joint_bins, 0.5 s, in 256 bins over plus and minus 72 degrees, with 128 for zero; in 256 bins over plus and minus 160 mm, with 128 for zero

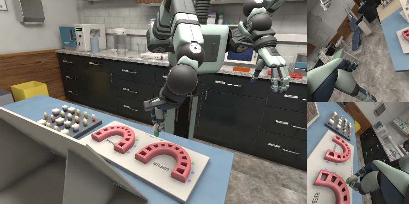R joints 122 -1 -5 79 24 -79 143, 464 -295 107, 0 1 -100, -98 -20 0, 5, tips 13 28 104, 13 54 105, 6 38 53, -9 36 47. L joints 145 10 55 118 54 -2 12, 472 46 230, 0 0 -100, -100 0 0, 81, tips 13 10 103, 18 -89 104, 3 -89 105, -11 -90 102. Torso joints 755. Base. Camera 933 -408 395, -90 19 -39, 20 98 2

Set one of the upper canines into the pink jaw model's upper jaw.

123 126 127 123 129 126 129 0 128 128 128 128 128 128 128 128 128 128 128 128 128 128 128 128 128 128 128 255 128 128 128 128 128 128 128 128 128 128 128 128 128 128 128 128
